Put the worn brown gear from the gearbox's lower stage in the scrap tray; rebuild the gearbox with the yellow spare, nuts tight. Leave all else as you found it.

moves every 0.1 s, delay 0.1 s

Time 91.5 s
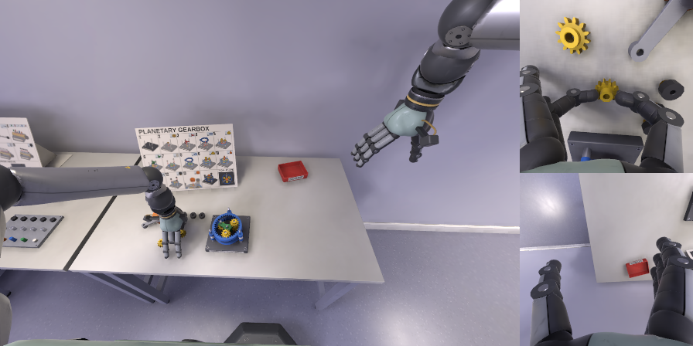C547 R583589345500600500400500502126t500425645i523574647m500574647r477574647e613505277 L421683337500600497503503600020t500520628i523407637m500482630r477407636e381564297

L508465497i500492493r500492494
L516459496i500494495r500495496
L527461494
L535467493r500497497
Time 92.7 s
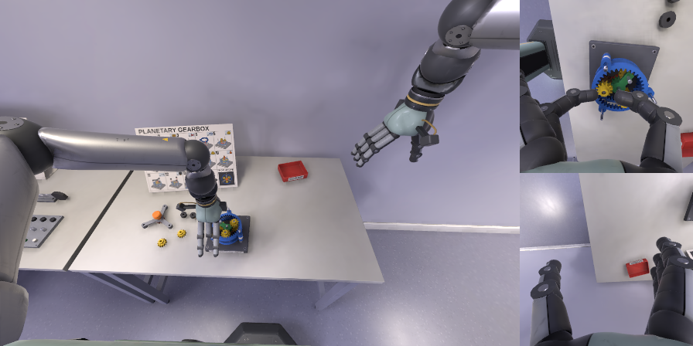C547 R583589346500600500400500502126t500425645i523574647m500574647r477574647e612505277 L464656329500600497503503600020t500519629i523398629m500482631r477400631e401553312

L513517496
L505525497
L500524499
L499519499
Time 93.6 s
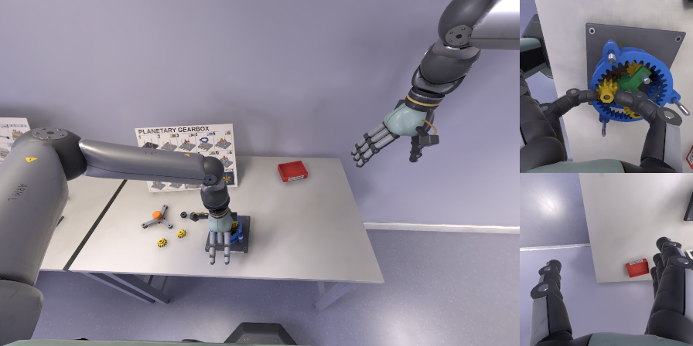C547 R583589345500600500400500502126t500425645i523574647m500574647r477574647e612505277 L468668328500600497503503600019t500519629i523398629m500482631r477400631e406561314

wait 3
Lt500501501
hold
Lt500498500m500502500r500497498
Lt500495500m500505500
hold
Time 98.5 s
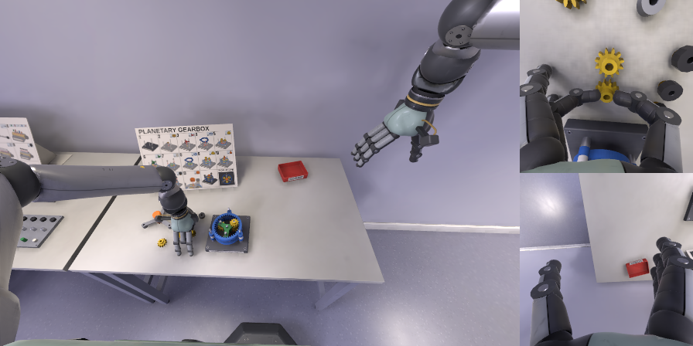C547 R583589345500600500400500502126t500425645i523574647m500574647r477574647e612505277 L431685337500600497503503600015t500518628i523422645m500485630r477422645e386567301

Lt500503500
Lt500501500i500488494m500498500r500488494
L500496499i500483491r500484491
L500485499t500499501i500481488r500481488
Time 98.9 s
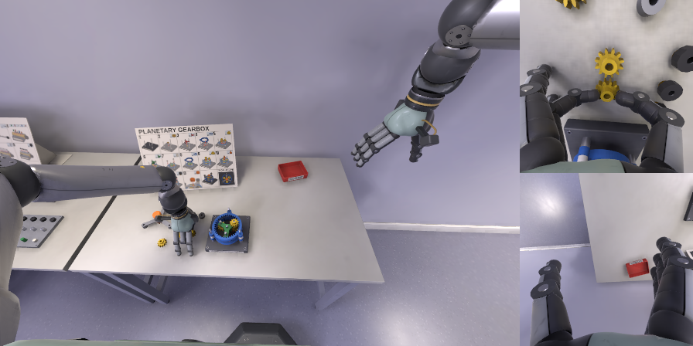C547 R583589345500600500400500502126t500425645i523574647m500574647r477574647e612505277 L431685337500600497503503600020t500521628i523417643m500483630r477417643e386566301

L503471500m500499500
L509458500r500490492e498477501
L517451500i500495496r500494495e503475505
L527454500e510478509
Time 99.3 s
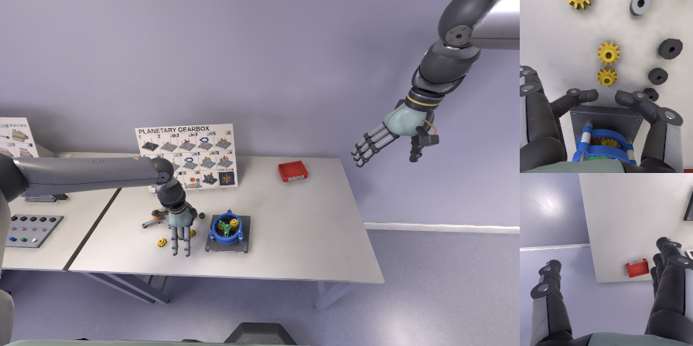C547 R583589345500600500400500502126t500425645i523574647m500574647r477574647e613504277 L435668337500600498503502600020t500520629i523405636m500482630r477400631e384557301

Re498499503 L537462501i500496496r500498498e519483515
L546473502i500496496e530488522
L551484502i500496496r500499499
L554493502
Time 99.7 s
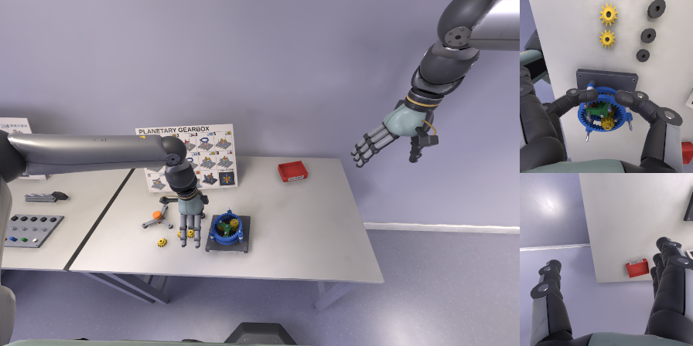C547 R583590346500600500400500502126t500425645i523574647m500574647r477574647e613505277 L450657338500600498503502600020t500520629i523401632m500482630r477398630e395553309

L552499501
L545502501
L532507501
L518517500
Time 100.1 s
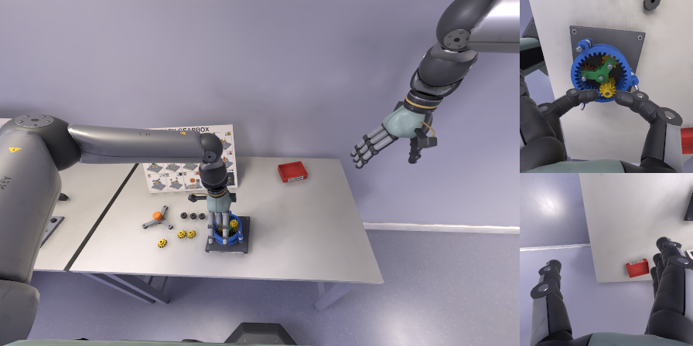C547 R583590345500600500400500502126t500425645i523574647m500574647r477574647e612505277 L471658339500600497503503600020t500520629i523398629m500482630r477397629e410556316

L508524499
L502525499
L499521500
L499511499
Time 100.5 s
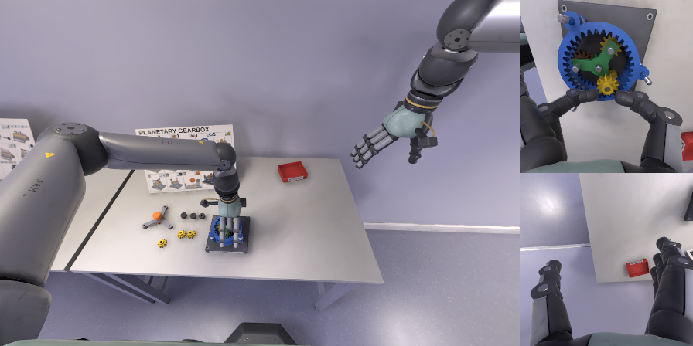C547 R583590345500600500400500502126t500425645i523574647m500574647r477574647e612505277 L475667339500600497503503600020t500520629i523398629m500482630r477397629e414562317

hold
hold
L499500498
hold
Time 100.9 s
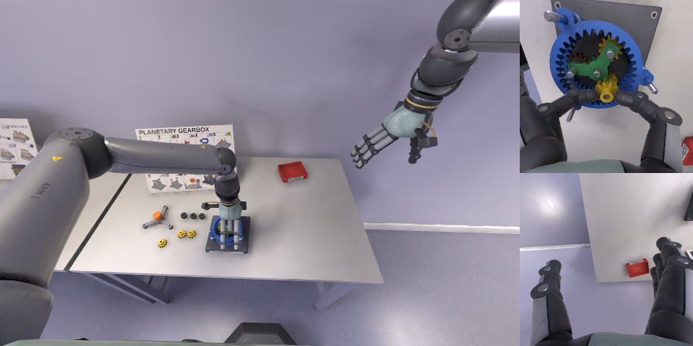C547 R583590345500600500400500502126t500425645i523574647m500574647r477574647e612505277 L475669339500600497503503600020t500520629i523398629m500482630r477397629e414563317

hold
L498500499
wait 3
Lt500496500m500504500
Lm500505500
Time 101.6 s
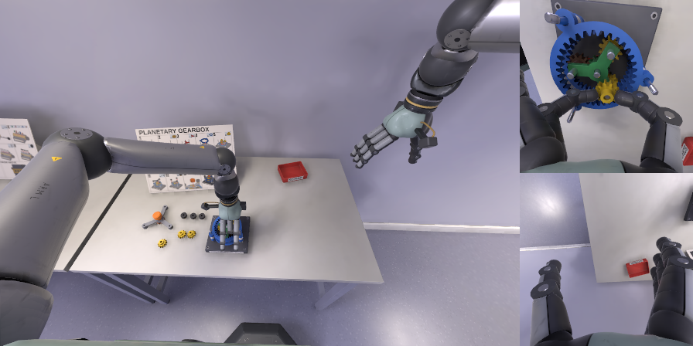C547 R583590345500600500400500502126t500425645i523574647m500574647r477574647e612505277 L474669339500600497503503600020t500519629i523398629m500482630r477397629e414563317

Lt500496500
L499500498t500496500m500505500
Lt500501500m500502499
Lt500498498i500503503m500505497r500504503
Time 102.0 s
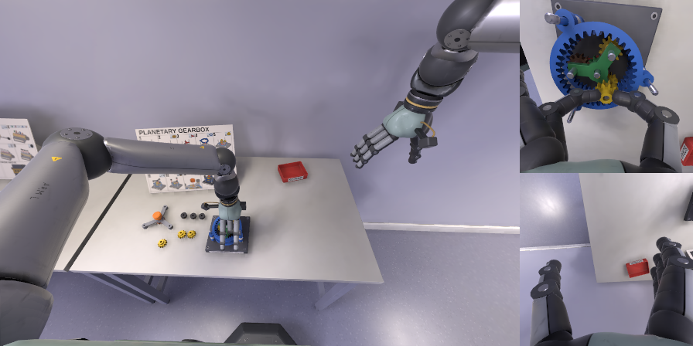C547 R583590345500600500400500502126t500425645i523574647m500574647r477574647e612505277 L474669339500600497503503600012t500516629i523398629m500486631r477397629e414563317

Lt500496497i500506505m500509495r500506505
Lt500495497m500509495r500506505
Lt500494498i500506505m500509496r500506505
Li500506505r500506505
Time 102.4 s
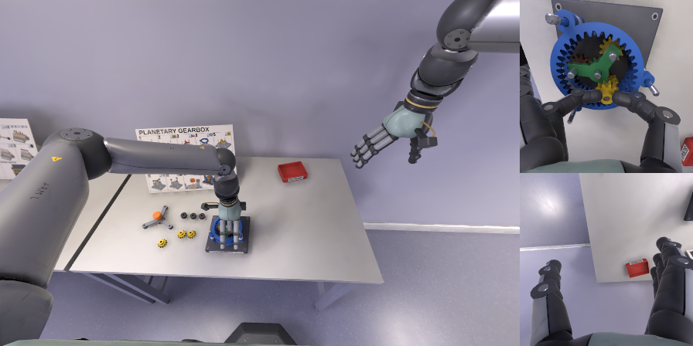C547 R583590345500600500400500502126t500425645i523574647m500574647r477574647e612505277 L474669339500600497503503600011t500516628i523403634m500488630r477404634e414563317

Li500507505m500509496r500507505
Li500507505r500507504
Li500507504r500507504
Li500507504r500507504
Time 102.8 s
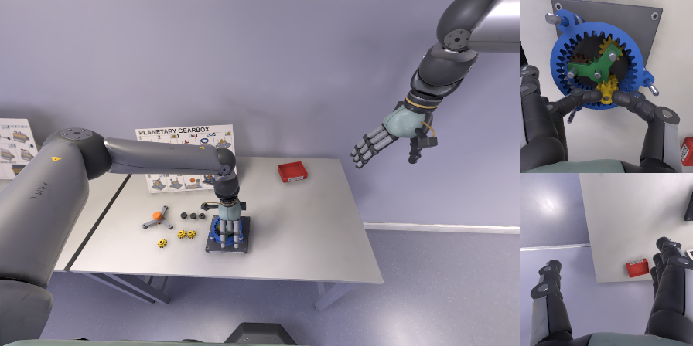C547 R583590345500600500400500502126t500425645i523574647m500574647r477574647e612505277 L474669339500600497503503600011t500516628i523411640m500487630r477412640e414563317

Li500507504r500507504
L499492499i500507504r500507504
L499482499r500507503
L498474499
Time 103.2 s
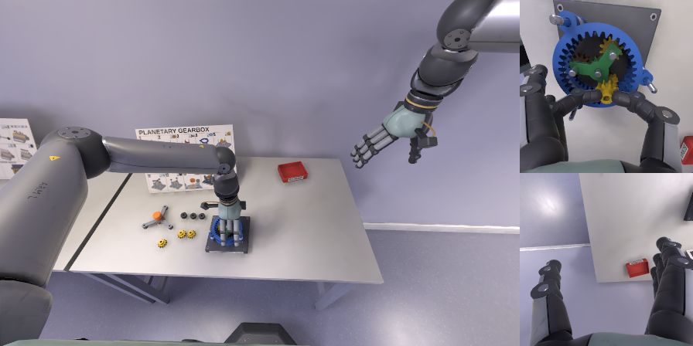C547 R583590345500600500400500502126t500425645i523574647m500574647r477574647e612505277 L474666339500600497503503600011t500516628i523419644m500487630r477420644e413561316

L496471498
L488476496500502500500
L478486494500505500500
L466494491500507500500
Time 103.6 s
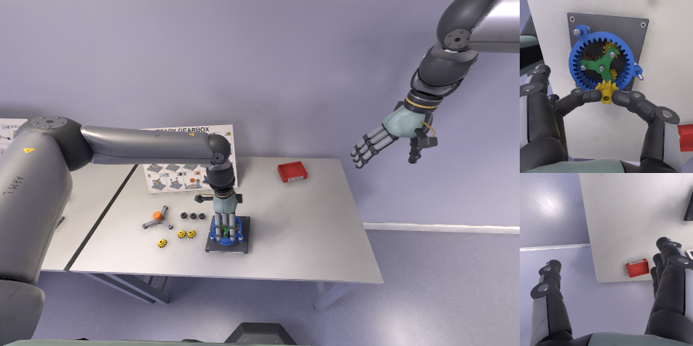C547 R583590345500600500400500502126t500425645i523574647m500574647r477574647e612505277 L469656338500600498507502600011t500516628i523420645m500487630r477423645e406555314

L458498489500508500500
L452499487499509500500
L451500487499510500500e464493478
L454508488500509500500
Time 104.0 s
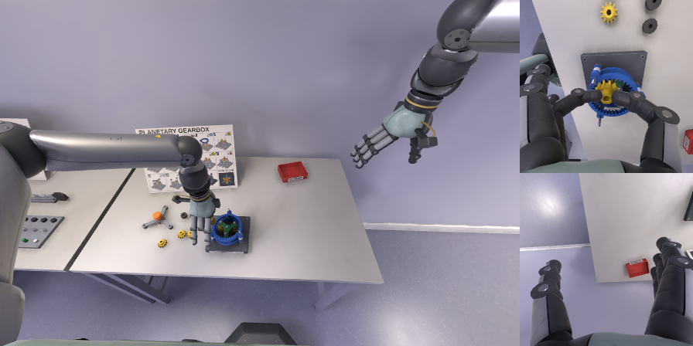C547 R583590345500600500400500502126t500425645i523574647m500574647r477574647e613505277 L450656333500600497520503598011t500516628i523420645m500487630r477423645e391553305

L461518489500508500500
L473532492500506500500
L487543496
L496547499
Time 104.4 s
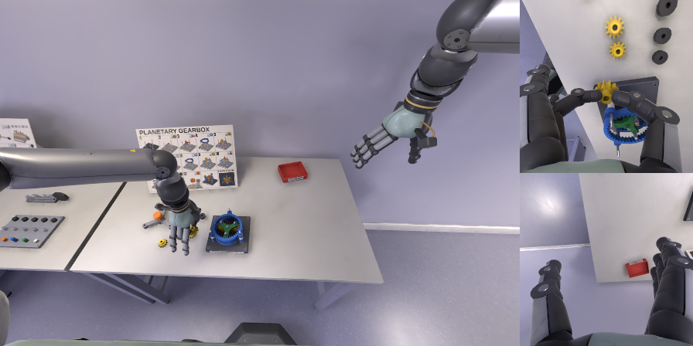C547 R583590346500600500400500502126t500425645i523574647m500574647r477574647e613505277 L438669331500600497528503596011t500516628i523420645m500487630r477423645e384559301

L499546499
L500535499
L501523498
L500512498
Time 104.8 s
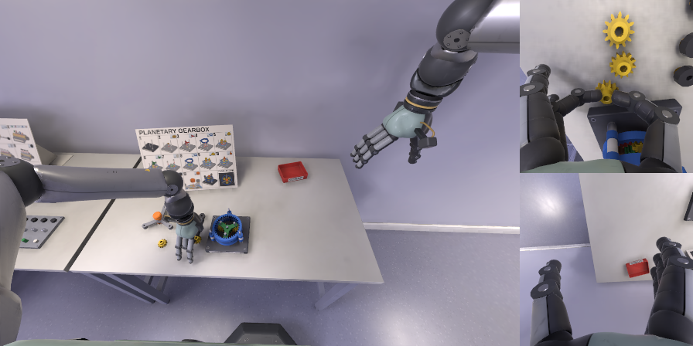C547 R583590345500600500400500502126t500425645i523574647m500574647r477574647e613505277 L438685330500600497528503596011t500516628i523420645m500487630r477423645e387568302

hold
L500500499
hold
hold
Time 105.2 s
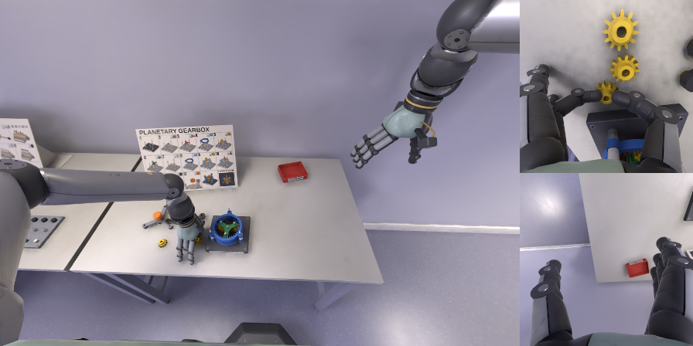C547 R583590346500600500400500502126t500425645i523574647m500574647r477574647e613505277 L438686330500600497528503596011t500516628i523420645m500487630r477422645e387569302

hold
Lt500496498m500506497
Lt500499500m500502500
Lt500501500m500499500
hold
Lt500501500m500499500
Lt500502500
Lt500504500i500499499m500497500r500498499
Lt500504500m500496500
Lt500504500
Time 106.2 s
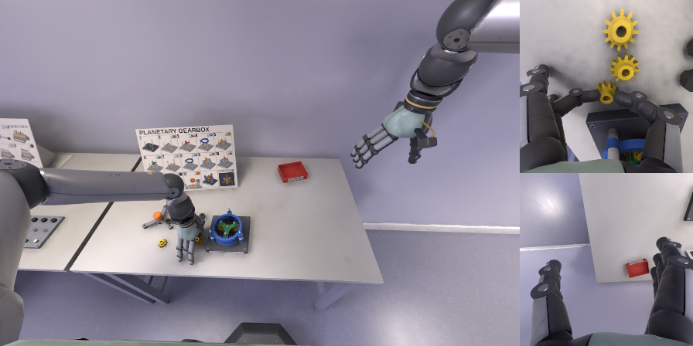C547 R583590346500600500400500502126t500425645i523574647m500574647r477574647e613505277 L438686330500600497528503596018t500519628i523420644m500484630r477421644e387569302

Lt500502500i500499500m500497500
L500497499i500499500m500499500
L500491499e502493503
L500483499t500499501i500492496r500491496
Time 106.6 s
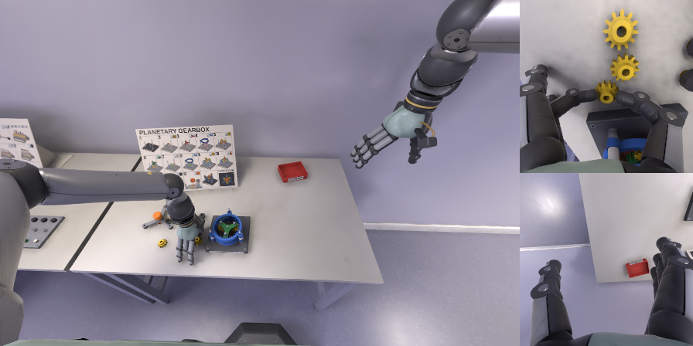C547 R583590345500600500400500502126t500425645i523574647m500574647r477574647e613505277 L438685330500600497528503596022t500521628i523418644m500482630r477421644e387567302

L500475500i500488492r500485492
L500473499i500485490r500486492
L500477499i500490492r500487491
L500484499i500491493r500490492
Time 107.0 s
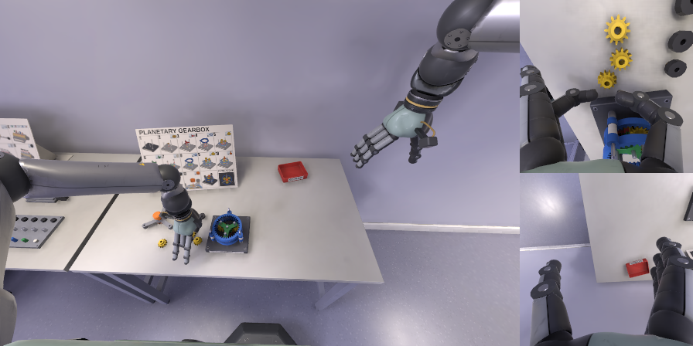C547 R583590346500600500400500502126t500425645i523574647m500574647r477574647e613505277 L438674330500600498528502596021t500520629i523406636m500482630r477406636e385562301

L500492499i500495496r500492494
hold
Li500496496r500498498
Li500496496
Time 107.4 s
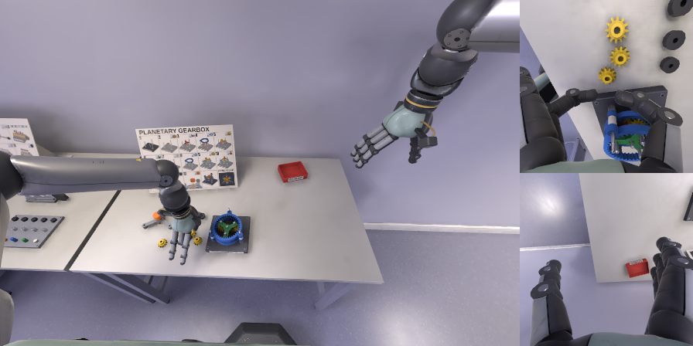C547 R583590346500600500400500502126t500425645i523574647m500574647r477574647e613505277 L438673330500600497528503596021t500520629i523401632m500482630r477398629e384561301

hold
Lr500496496
L501499499r500496496
Lr500496496
Lr500496496
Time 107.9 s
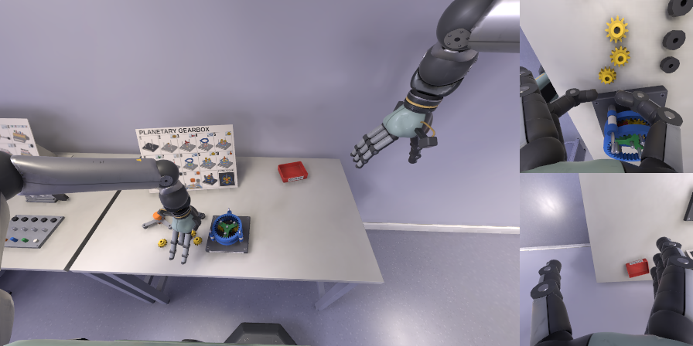C547 R583590346500600500400500502126t500425645i523574647m500574647r477574647e613505277 L438673330500600497528503596021t500520629i523401633m500482630r477401633e384561301

Lr500496496
Lr500496496
hold
Lt500503504i500498499m500497504r500498499
Lt500516513i500506504m500483513r500505504
Lt500537518i500514509m500462517r500513508
Lt500549513i500522513m500452512r500520512
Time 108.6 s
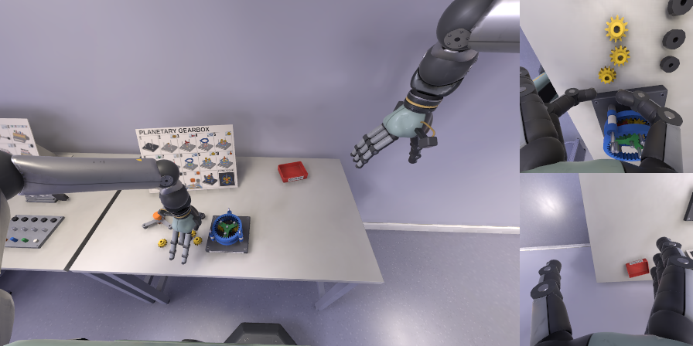C547 R583590346500600500400500502126t500425645i523574647m500574647r477574647e613505277 L438673330500600497528503596037t500527637i523404635m500473639r477403634e384561301

Lt500540505i500519510m500464504r500520510
Lt500526498i500513506
Lt500512497m500491498r500507503
hold
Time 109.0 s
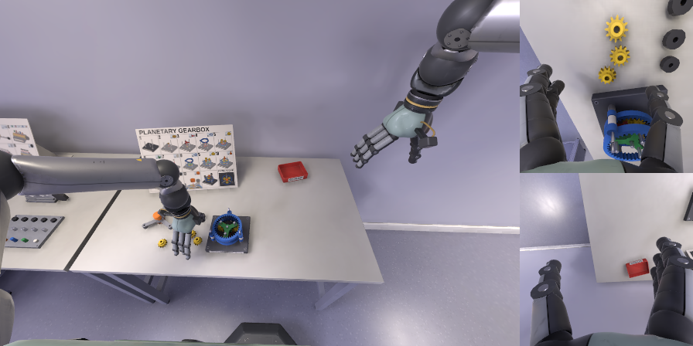C547 R583590346500600500400500502126t500425645i523574647m500574647r477574647e613505277 L438673330500600497528503596123t500572646i523424646m500431647r477424646e384561301

Lt500501500i500502501m500499500r500503501
L500490499t500497500i500505501m500503500r500506501
L500478499t500498501i500502501m500502501r500502501
L503465500500498500500t500501500m500499500
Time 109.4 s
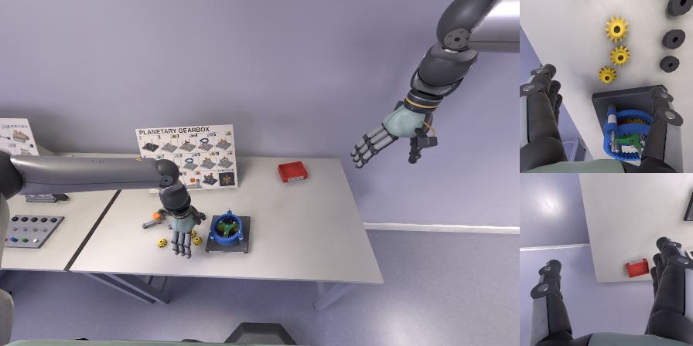C547 R583590345500600500400500502126t500425645i523574647m500574647r477574647e613505277 L438670330500600498528502596125t500573646i523428647m500430647r477429647e383559300

L508455501500495500500t500499499i500502499m500501499r500502499
L518463502500490500500t500498500i500501500m500501500r500502500e509483507
L526481503500485500500t500493502i500503501m500504501r500503501e518491514
Re498500503 L531494504500482500500t500500499i500501500m500501500r500500499
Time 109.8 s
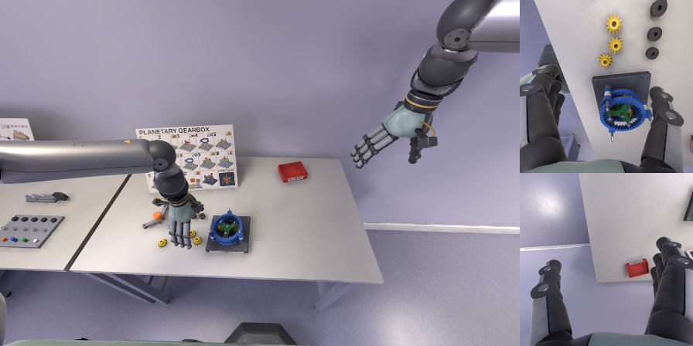C546 R583590346500600500400500502126t500425645i523574647m500574647r477574647e613505277 L444654332500600498517502598123t500571646i523430647m500430647r477431647e386552302

L532498505500481501500t500499500i500501500r500501500
L532499506500481500500t500503498i500498499m500498499r500498499
L531501504500482500500t500501500i500499500m500499500r500499500
L529500504501483500500t500496501i500502500m500502500r500503500
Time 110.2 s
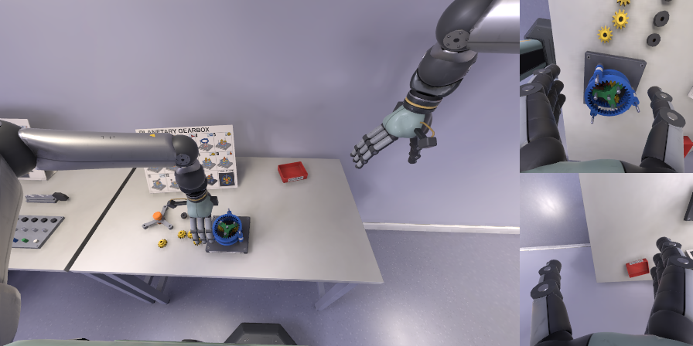C547 R583590345500600500400500502126t500425645i523574647m500574647r477574647e612505277 L457654334500600498489502599122t500571645i523430647m500431647r477430647e396553309

L528502503501484500500t500499500i500501500m500501500r500501500
L520512503500487500500e522507511
L512527502500492500500t500502499m500499500
L504531500
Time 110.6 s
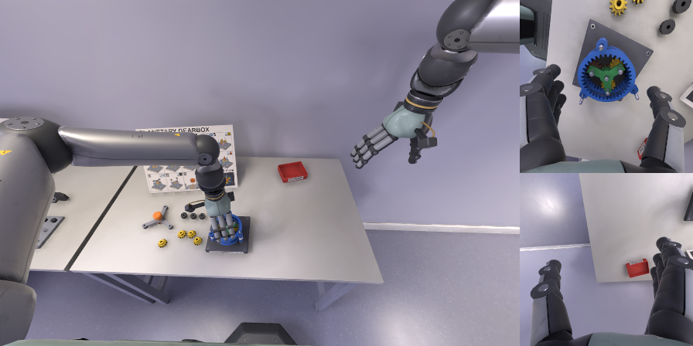C547 R583591346500600500400500502126t500425645i523574647m500574647r477574647e612505277 L467659336500600498468502595119t500569646i523431647m500432647r477432647e405558314

L500527499
L499516499
hold
hold
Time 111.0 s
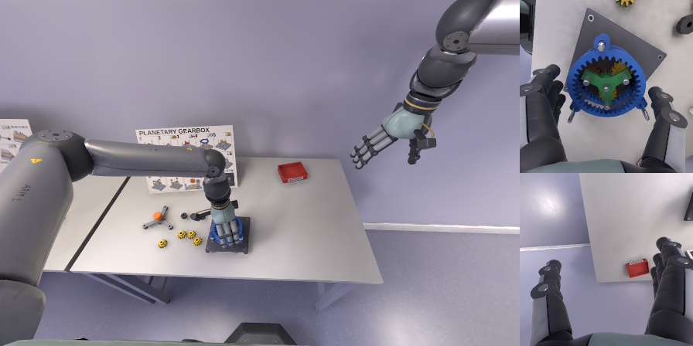C547 R583591345500600500400500502126t500425645i523574647m500574647r477574647e613505277 L468669336500600498467502594122t500571645i523431647m500431647r477431647e407562314

hold
Lt500499500
Lt500495500i500503500m500503500r500504500
L499500499t500495500i500504500m500504500
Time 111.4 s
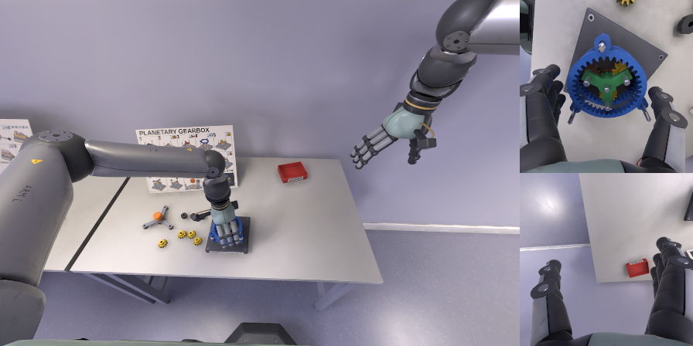C547 R583591345500600500400500502126t500425645i523574647m500574647r477574647e613505277 L468668336500600498467502594120t500569645i523432647m500432647r477432647e407562314

Lt500496500m500504500r500504500
Lt500497500i500504500m500504500r500504500
Li500504500m500504500r500504500
Lt500498500r500504500
Lt500498500i500503500m500504500r500504500
Lt500497500i500503500r500504500
Lt500497500i500503500m500499500r500504500
Lt500501500i500503500r500504500
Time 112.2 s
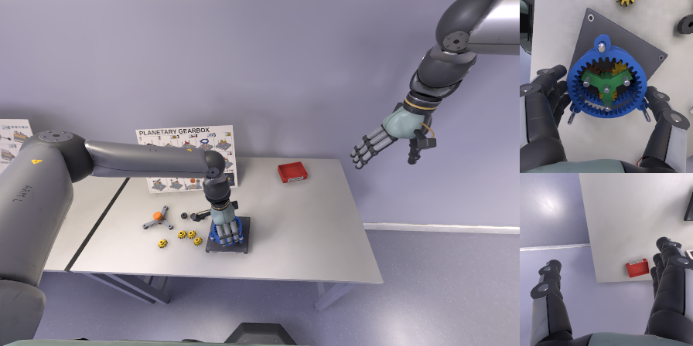C547 R583591345500600500400500502126t500425645i523574647m500574647r477574647e613505277 L468669336500600498467502594107t500563645i523441647m500438647r477443647e407563314

Lt500502500i500503500r500504500
Li500503500r500499500
Li500504500m500499500
hold
Li500504500
Li500504500
Lt500493501i500501500m500501500r500501500
Lt500487501i500504500m500505500r500505500
Lt500481502i500507501m500508502r500508501
Li500509501m500507501r500508501
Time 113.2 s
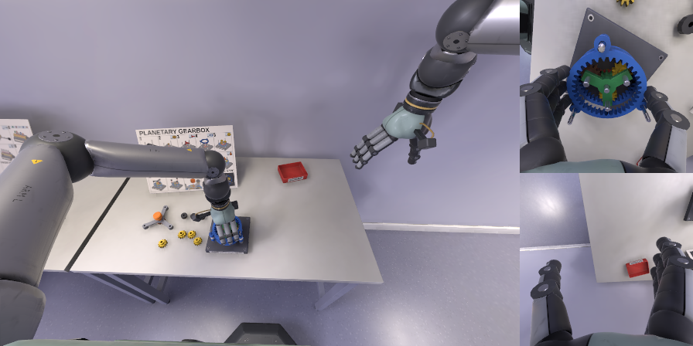C547 R583591345500600500400500502126t500425645i523574647m500574647r477574647e613505277 L468669336500600498467502594104t500561645i523445647m500439647r477443647e407563314

Lt500483501i500512501m500508501r500510501
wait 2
Li500511500
L500492499
L500482499
L499474499
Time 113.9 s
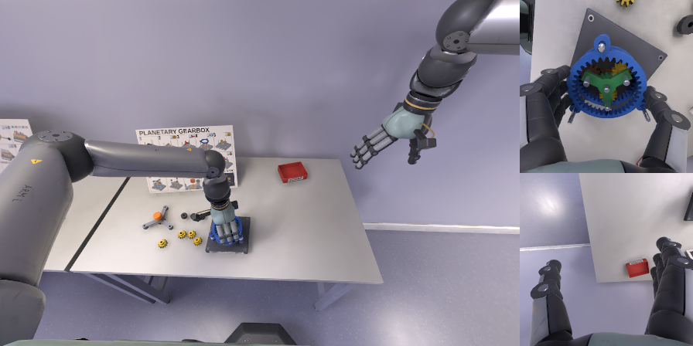C547 R583591345500600500400500502126t500425645i523574647m500574647r477574647e613505277 L468667336500600498467502594103t500561645i523446647m500440647r477444647e406561314

L499471499
L493473498
L484479496
Re497500503 L473487494e477490488
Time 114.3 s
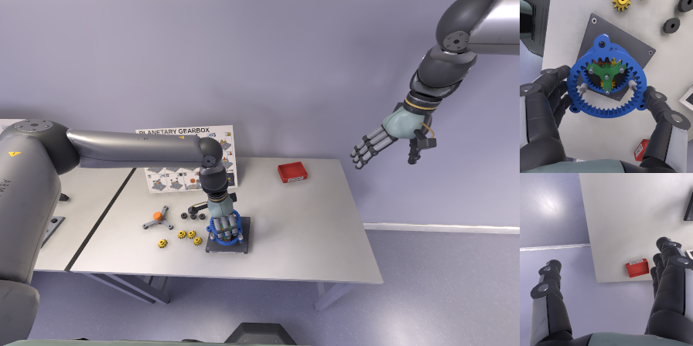C547 R583591345500600500400500502126t500425645i523574647m500574647r477574647e612505277 L466655336500600499467501594103t500561645i523446647m500440647r477444647e401555312

L462497492e470493484
L453502490
L449503489
L447504489
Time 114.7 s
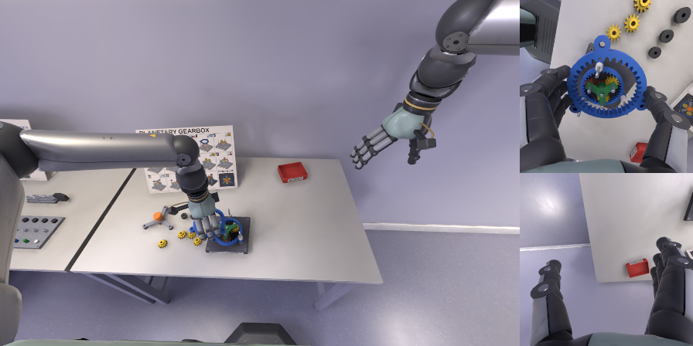C547 R583591345500600500400500502126t500425645i523574647m500574647r477574647e613505277 L449655332500600499467501594103t500561645i523446647m500440647r477444647e386553303

L445505488
L446507488
L448509489
L448512489
